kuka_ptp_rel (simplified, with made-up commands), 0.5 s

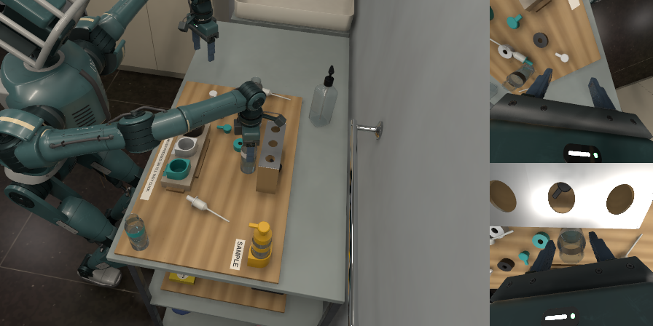R joints 104 -7 -113 39 -63 86 28, 581 20 107, 1 -1 -100, 25 -97 1, 65. L joints 131 71 -108 113 -69 104 -87, 369 332 204, 0 0 -100, -76 65 0, 70. Torso joints 261. Base. Camera 681 -761 1004, -9 63 -78, 98 18 3

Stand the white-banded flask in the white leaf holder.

R: PTP_REL {A1 -0.69, A2 -0.10, A3 -0.23, A4 -0.03, A5 -0.28, A6 -0.57, A7 0.08}
R: GRIP(24.7)
